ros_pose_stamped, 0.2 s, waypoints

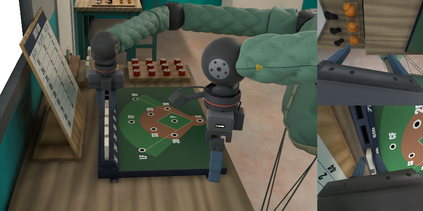R 762 112 903, 0 0 -100, -97 -24 0, 31. L 419 592 1062, 0 0 -100, 0 -100 0, 110. Base. Camera 457 1313 1538, 10 -89 -45, -99 -13 4
right_pose: {position: {x: 0.7624, y: 0.1123, z: 0.9030}, orientation: {x: 0.786, y: -0.618, z: 0.000, w: 0.001}}
right_gripper: {position: 0.0312}
left_pose: {position: {x: 0.4195, y: 0.5918, z: 1.0618}, orientation: {x: 1.000, y: 0.000, z: -0.001, w: 0.001}}
left_gripper: {position: 0.1100}
base: {forward: 0.0000, left: 0.0000, turn_left: 0.000}

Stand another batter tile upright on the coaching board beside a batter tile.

right_pose: {position: {x: 0.7700, y: 0.0841, z: 0.9540}, orientation: {x: 0.786, y: -0.619, z: 0.002, w: 0.000}}
left_pose: {position: {x: 0.4196, y: 0.5923, z: 1.0613}, orientation: {x: 1.000, y: 0.000, z: -0.001, w: 0.001}}
base: {forward: 0.0003, left: -0.0001, turn_left: 0.000}
